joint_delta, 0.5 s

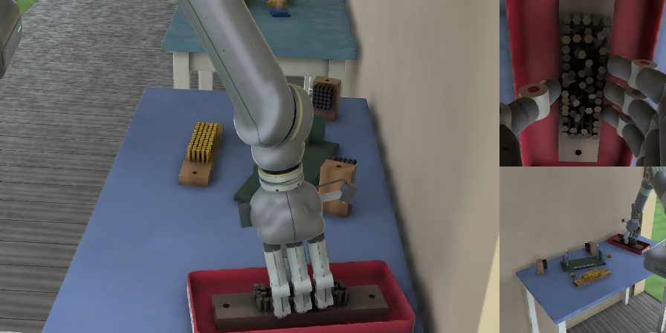R joints 34 58 -3 84 7 36 28, 607 -370 52, 17 0 -99, 5 -100 1, 46, tips 0 -36 176, 30 34 178, 0 33 178, -30 33 178. Torso joints 851. Camera 414 -1291 729, 11 88 -46, 99 -11 4

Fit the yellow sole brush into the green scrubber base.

R490444491526485538494523t500488500i500511500m500511500r500512500
